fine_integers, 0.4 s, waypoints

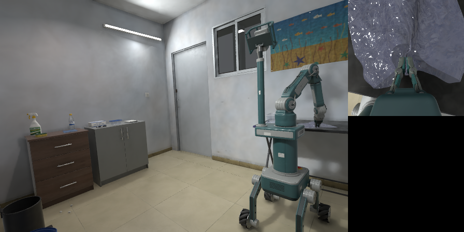R 466 -129 774, 57 17 -80, 31 -95 1, 2. Base. Camera -1556 -457 1107, 65 76 -9, 75 -65 -7
46636,-12894,77432,-28656,-4547,-9541,185,0,0,0

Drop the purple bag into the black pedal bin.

46642,-12907,78363,-28641,-4524,-9544,0,3,-1,0
